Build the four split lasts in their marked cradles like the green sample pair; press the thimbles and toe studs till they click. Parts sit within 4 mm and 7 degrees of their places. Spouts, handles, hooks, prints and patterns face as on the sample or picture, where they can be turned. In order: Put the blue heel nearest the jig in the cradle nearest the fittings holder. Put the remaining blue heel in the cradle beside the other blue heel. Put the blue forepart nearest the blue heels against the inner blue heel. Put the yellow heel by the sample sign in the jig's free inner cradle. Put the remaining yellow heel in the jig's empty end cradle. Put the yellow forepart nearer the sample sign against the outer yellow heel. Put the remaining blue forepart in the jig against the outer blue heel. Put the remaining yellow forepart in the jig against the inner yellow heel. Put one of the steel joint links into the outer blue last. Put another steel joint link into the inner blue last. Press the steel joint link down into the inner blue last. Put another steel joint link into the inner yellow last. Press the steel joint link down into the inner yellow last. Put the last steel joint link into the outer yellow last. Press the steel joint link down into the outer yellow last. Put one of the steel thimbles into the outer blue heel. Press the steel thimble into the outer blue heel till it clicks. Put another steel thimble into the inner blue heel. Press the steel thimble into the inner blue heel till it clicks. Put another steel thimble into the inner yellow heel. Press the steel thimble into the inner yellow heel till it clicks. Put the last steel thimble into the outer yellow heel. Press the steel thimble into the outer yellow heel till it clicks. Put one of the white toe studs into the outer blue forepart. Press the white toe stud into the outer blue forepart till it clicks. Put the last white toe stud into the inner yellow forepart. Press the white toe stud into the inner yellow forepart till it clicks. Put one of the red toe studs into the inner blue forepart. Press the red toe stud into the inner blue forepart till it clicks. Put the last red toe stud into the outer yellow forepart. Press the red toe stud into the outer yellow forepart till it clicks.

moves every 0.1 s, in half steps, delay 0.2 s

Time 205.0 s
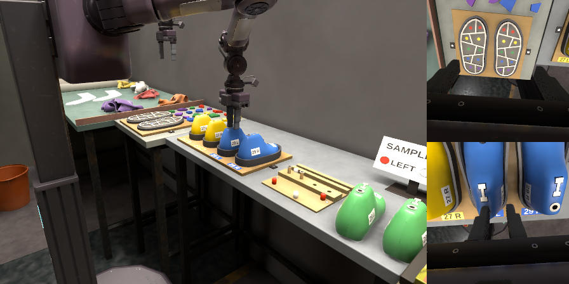C521 R519575494499600500559500419024e523473427 L448526606500600500558500419110e377445584

R554486434
R564492427
R569502425
R568508427e490498457
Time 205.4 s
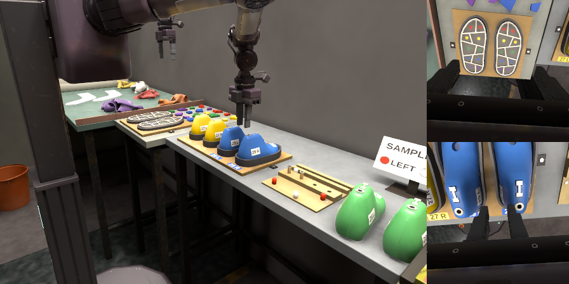C521 R528571482500600500558500419028e522471417 L447525606500600500558500419110e377445584

R565512428e490504461
R565518428
R564524427e494526474
R563528429
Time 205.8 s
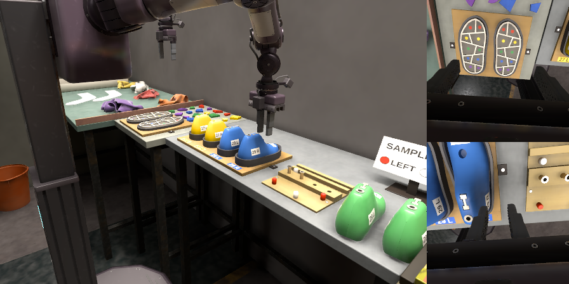C521 R544573466500600500558500419028e519471405 L448525606500600500558500419110e377444584

R562534431
R560538434e499528491
R551538441
R543534451
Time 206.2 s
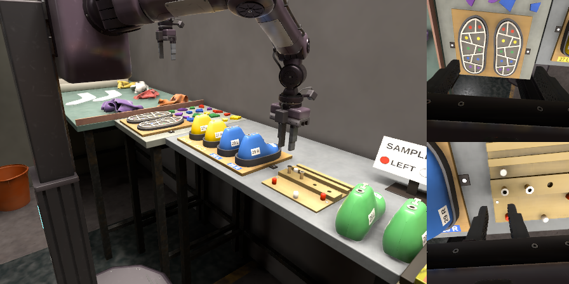C521 R558580451500600500558500419028e517476399 L448525605500600500558500419110e377444584

R528526469
R512520481
R503510493
hold
